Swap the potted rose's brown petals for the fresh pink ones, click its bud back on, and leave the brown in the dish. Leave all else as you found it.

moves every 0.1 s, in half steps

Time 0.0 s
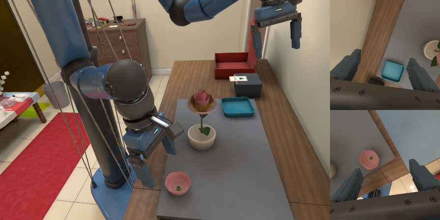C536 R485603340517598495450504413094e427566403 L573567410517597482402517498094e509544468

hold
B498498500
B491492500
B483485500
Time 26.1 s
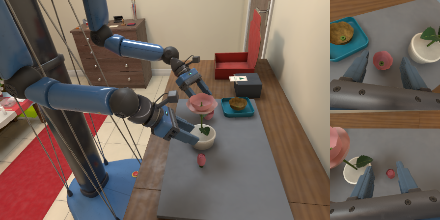C536 R509615377576564510513501401046e389567395 L526625443554565446430500429064e421566498

R507556493
R504532498498502499500
R500514500
hold
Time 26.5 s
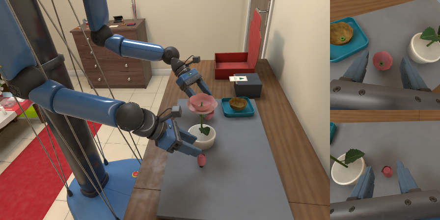C536 R510624376576564509512500401046e391566394 L526625443554565446429500429064e421566498

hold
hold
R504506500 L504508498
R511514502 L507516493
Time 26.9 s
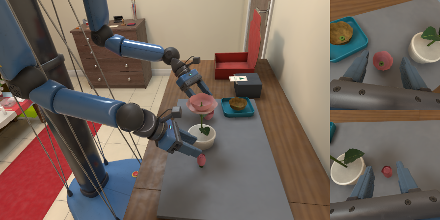C536 R511625377576564509512500401046e392566394 L527626443554565446429500429064e421566498

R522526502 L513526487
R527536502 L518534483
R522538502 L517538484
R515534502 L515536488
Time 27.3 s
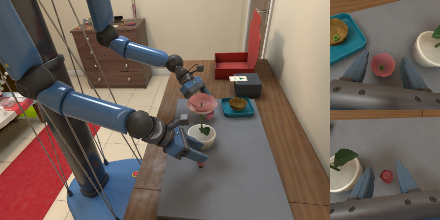C536 R516633377576564509512500401046e398566392 L530634439554565446429500429064e427566496

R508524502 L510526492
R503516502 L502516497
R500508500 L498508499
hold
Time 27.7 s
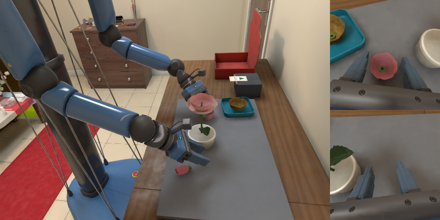C536 R517636377576564509512500401046e402566392 L531637438554565446429500429064e431567495

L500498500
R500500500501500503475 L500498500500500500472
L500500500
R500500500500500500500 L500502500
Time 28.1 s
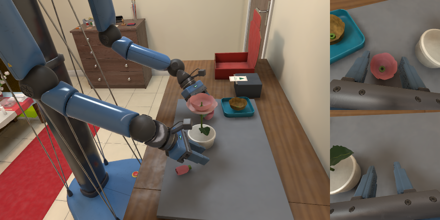C536 R517636377576565509512500401029e402566392 L531637438554565446429500429053e431567495

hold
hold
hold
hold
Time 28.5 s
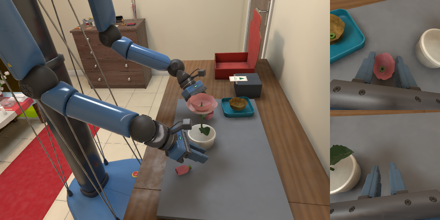C536 R517636377576564509512500401021e402566392 L531637438554565446429500429039e431567495

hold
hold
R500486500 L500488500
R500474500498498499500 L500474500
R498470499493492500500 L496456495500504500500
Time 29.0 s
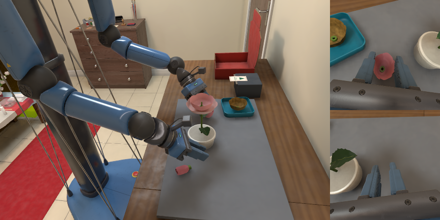C536 R516633377576564509513499401021e400566392 L531634438553565446429500430039e430567495

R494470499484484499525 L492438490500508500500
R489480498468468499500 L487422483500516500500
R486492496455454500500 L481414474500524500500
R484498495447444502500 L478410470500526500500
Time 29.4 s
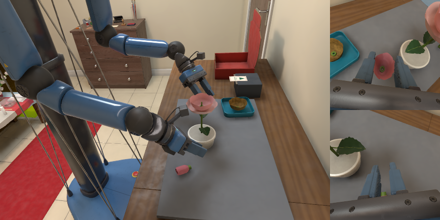C536 R514629377573568512540473412021e398566392 L527616434546565439420500440039e426566496

R484500495443440500500 L478410470500526500500
R483502494443438500500 L478410470500528500500
R482502496445438501500 L478412470499528502500
R483502497451442500500 L479418473499524502500
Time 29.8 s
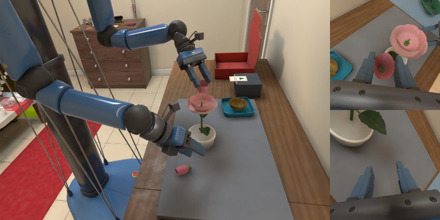C536 R510629375566574515571445457046e398566392 L523596428533565432410500457039e428566496

R486502496458450500500 L481430477498522499500
R489502495466458498500 L489450484498516499500
R489500495472464499500 L495470490500510500500
R486500496467454501500 L496486495
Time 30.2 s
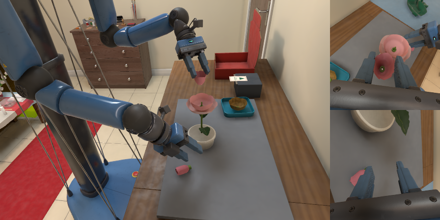C536 R507630374561577516579438498046e398566392 L520587425525565429406500467039e432566494

R483502497456440499500
R482502496453434499500
R482502496455436500500
R489500495469454500500
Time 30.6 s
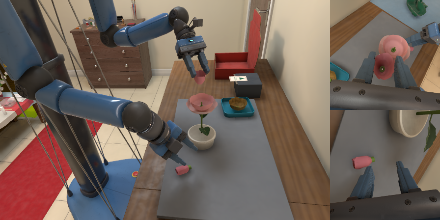C536 R504630374555582516568445548046e399566392 L520587425525565428406500467039e432566494

R492502498481470500500
R489502495475460499500
R484500495465440500500
R481502493461430499500
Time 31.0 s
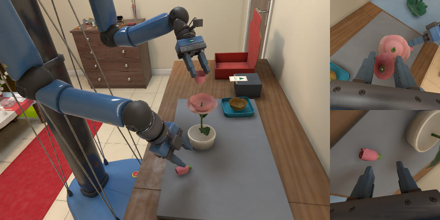C536 R501631372548586517540461583046e399566391 L520587425526565429406500467039e432566494

R481502493461428499500
R481502493462428500500
R483500494464430501500
R484500495468436502500
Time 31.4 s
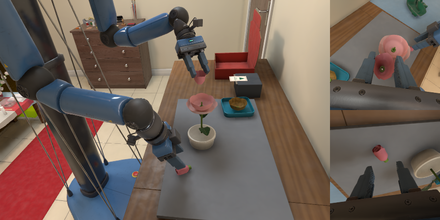C536 R497631371539591515490488599046e400566391 L520587425526565429406500467039e432566494

R486500496474446500500
R489500495481460500500
R492502498488476500500
R498500499494490501500
